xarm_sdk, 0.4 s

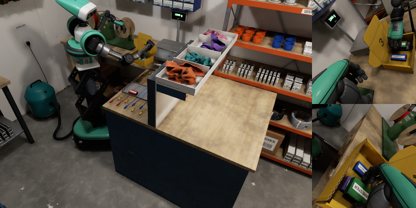R 547 -62 908, 18 5 -98, -32 95 -1, 55, tips 15 11 125, 21 81 126, 4 81 125, -13 81 122, -27 81 110. L 437 217 1100, 7 -2 -100, -91 41 -7, 35, tips 15 -22 124, 21 -71 126, 4 -72 125, -12 -72 121, -27 -74 109. Base. Camera -411 -1876 1982, 40 66 -63, 86 -51 1
right.set_servo_cartesian([546.9, -61.6, 908.1, -179.5, 10.5, -161.2])
right.set_gripper_position(483)
right.move_thumb(15.1, 11.3, 124.7)
right.move_index(20.9, 80.6, 125.5)
right.move_middle(3.9, 81.1, 125.4)
right.move_ring(-12.8, 81.1, 121.8)
right.move_little(-27.3, 80.9, 109.7)
left.set_servo_cartesian([437.2, 216.9, 1100.0, -176.0, 0.3, -114.0])
left.set_gripper_position(306)
left.move_thumb(14.9, -22.0, 124.0)
left.move_index(20.7, -71.4, 125.7)
left.move_middle(4.0, -71.5, 125.1)
left.move_ring(-12.4, -72.4, 121.4)
left.move_little(-27.5, -73.8, 109.2)
base.move(0.0, 0.0, 0.0)

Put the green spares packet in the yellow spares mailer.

right.set_servo_cartesian([546.2, -62.4, 916.4, -179.5, 10.5, -161.3])
right.set_gripper_position(511)
right.move_thumb(15.1, 8.8, 123.7)
right.move_index(20.9, 81.1, 125.5)
right.move_middle(3.9, 81.6, 125.3)
right.move_ring(-12.8, 81.7, 121.8)
right.move_little(-27.8, 84.2, 109.7)
left.set_servo_cartesian([437.3, 216.8, 1100.0, -176.0, 0.3, -114.0])
left.set_gripper_position(309)
left.move_thumb(14.7, -22.0, 124.0)
left.move_middle(4.1, -70.7, 125.1)
left.move_ring(-12.4, -71.6, 122.0)
left.move_little(-27.8, -73.2, 109.1)
base.move(-0.2, -0.1, 0.0)
